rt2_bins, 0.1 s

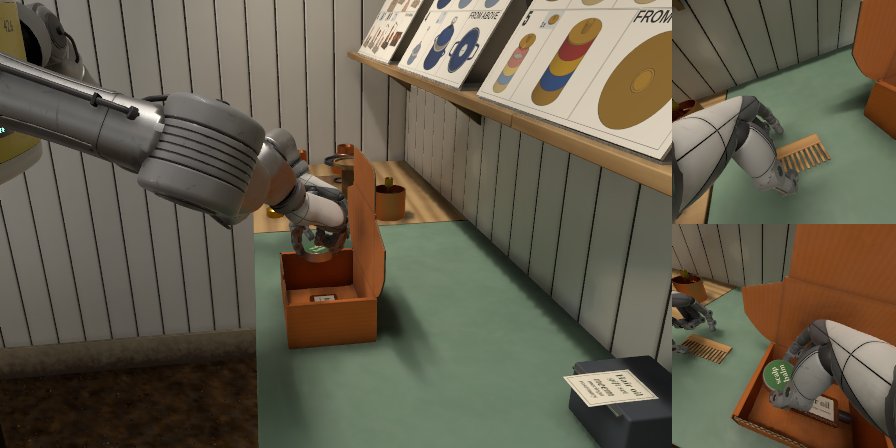R 587 100 894, -6 42 -91, 100 5 -4, 32, tips 13 16 134, 15 79 135, 7 49 67, -11 47 60. L 621 326 832, 2 -34 -94, -100 -4 0, 42, tips 13 -11 130, 16 -91 132, 7 -47 80, -11 -43 71. Base. Camera 532 -886 1304, 8 94 -35, 100 -9 -1

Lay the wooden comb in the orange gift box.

0 128 128 117 128 128 128 213 128 128 128 128 129 128 128 128 128 128 128 128 128 128 122 128 128 129 153 128 128 128 128 128 128 128 128 128 128 128 128 128 128 128
